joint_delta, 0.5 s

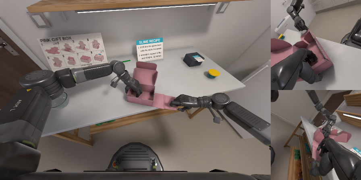R joints 11 67 -25 104 129 -54 -84, 371 -247 805, 10 44 -89, 20 87 45, 26, tips 16 18 107, 17 75 107, 6 44 74, -10 40 66, -21 39 60. L joints 84 25 -93 84 106 -61 -52, 468 20 821, 2 10 -99, 22 97 11, 52, tips 15 -13 124, 21 -80 125, 4 -81 125, -13 -81 121, -27 -83 109. Torso joints 249. Base. Head 0 48. Camera 107 -1 1331, 62 0 -79, 0 -100 0

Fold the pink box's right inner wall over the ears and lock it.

R532456467502451517536501t500500500i500500500m500500500r500500500l500500500 L497494487497485502506505t500500500i499491501m501499501r500500500l500500500 B500500500 E501501
